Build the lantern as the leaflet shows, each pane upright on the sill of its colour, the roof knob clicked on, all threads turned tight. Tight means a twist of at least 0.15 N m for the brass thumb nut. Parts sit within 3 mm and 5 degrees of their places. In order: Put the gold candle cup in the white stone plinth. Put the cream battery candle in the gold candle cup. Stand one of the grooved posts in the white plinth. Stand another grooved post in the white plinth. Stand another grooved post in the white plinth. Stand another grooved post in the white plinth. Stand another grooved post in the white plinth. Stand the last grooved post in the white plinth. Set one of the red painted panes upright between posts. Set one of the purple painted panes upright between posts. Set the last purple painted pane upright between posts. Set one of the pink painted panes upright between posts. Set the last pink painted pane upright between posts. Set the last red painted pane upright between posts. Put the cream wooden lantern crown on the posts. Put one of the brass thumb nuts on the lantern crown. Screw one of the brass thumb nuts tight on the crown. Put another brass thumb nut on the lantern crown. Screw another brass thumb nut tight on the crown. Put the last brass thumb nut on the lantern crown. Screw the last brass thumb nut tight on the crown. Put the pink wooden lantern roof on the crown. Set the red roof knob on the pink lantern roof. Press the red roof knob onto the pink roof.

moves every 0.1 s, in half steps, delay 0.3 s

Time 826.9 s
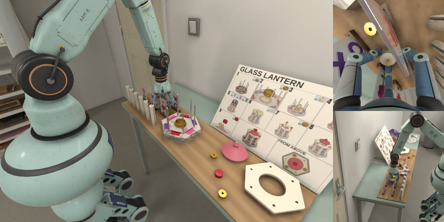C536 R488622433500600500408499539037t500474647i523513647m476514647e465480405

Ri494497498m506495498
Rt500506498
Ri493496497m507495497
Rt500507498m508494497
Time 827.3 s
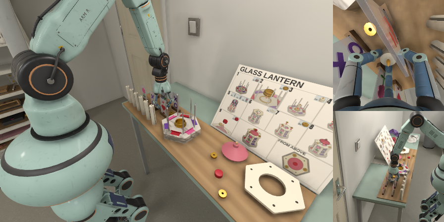C536 R487622433500600500408499539034t500476646i521512646m478514646e465480405

hold
R500496500t500506498i494496498m507495497
R500478500
R500454500t500505498i495497498
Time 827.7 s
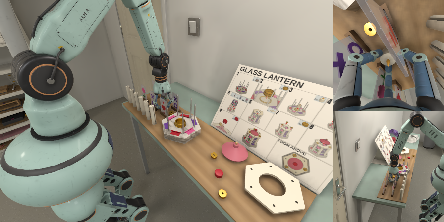C536 R487622433500600500408499539033t500476646i520512646m477513646e465480405

R500424500m506496497
R501400497i496497498
R507390481498506501500i495497498
R518392463498512501500t500507498i493495497m508494497
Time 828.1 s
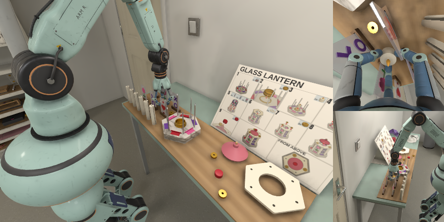C536 R488615433500600500408500539034t500476646i520512646m477513646e463476403

R528402443500520500500t500509497i491494496m510493496
R535416424498526501500i490494495m511492495
R540430411498530501500i490494496
R545446402498534501500i491495496m510493496
